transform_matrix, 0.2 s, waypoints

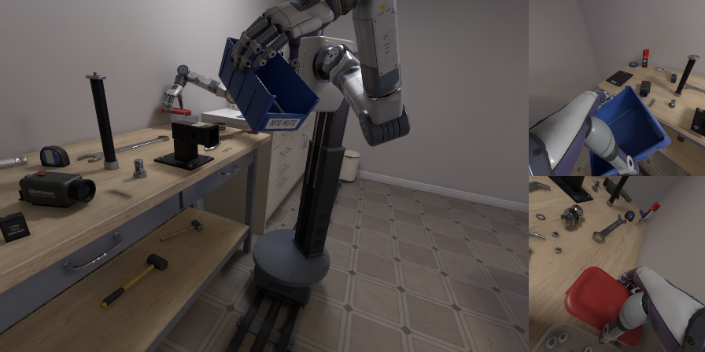R 558 -564 987, 3 -4 -100, 70 71 -1, 93, tips 14 -12 123, 21 96 125, 4 97 125, -12 97 122, -27 91 108. L 470 493 1239, 16 -46 -87, -98 -21 -6, 96, tips 16 20 120, 21 -112 120, 4 -110 124, -12 -110 121, -27 -101 104. Base. Camera 676 969 1229, -39 -83 -39, -92 39 8
right matrix: -0.712 0.702 0.028 0.558 0.701 0.712 -0.037 -0.564 -0.046 -0.006 -0.999 0.987; gripper: 0.093; thumb: 0.014 -0.012 0.123; index: 0.021 0.096 0.125; middle: 0.004 0.097 0.125; ring: -0.012 0.097 0.122; little: -0.027 0.091 0.108
left matrix: 0.151 -0.976 0.155 0.470 -0.861 -0.207 -0.464 0.493 0.485 -0.064 -0.872 1.239; gripper: 0.096; thumb: 0.016 0.020 0.120; index: 0.021 -0.112 0.120; middle: 0.004 -0.110 0.124; ring: -0.012 -0.110 0.121; little: -0.027 -0.101 0.104
base: 0.000 0.000 0.000

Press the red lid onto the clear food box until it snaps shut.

right matrix: -0.715 0.698 0.040 0.556 0.697 0.716 -0.031 -0.566 -0.050 0.006 -0.999 0.987; gripper: 0.078; thumb: 0.013 0.027 0.127; index: 0.020 0.074 0.126; middle: 0.004 0.083 0.125; ring: -0.011 0.092 0.122; little: -0.028 0.091 0.108
left matrix: 0.152 -0.976 0.158 0.468 -0.857 -0.210 -0.471 0.492 0.493 -0.064 -0.868 1.241; thumb: 0.012 -0.001 0.124; index: 0.020 -0.089 0.126; middle: 0.005 -0.093 0.126; ring: -0.011 -0.096 0.124
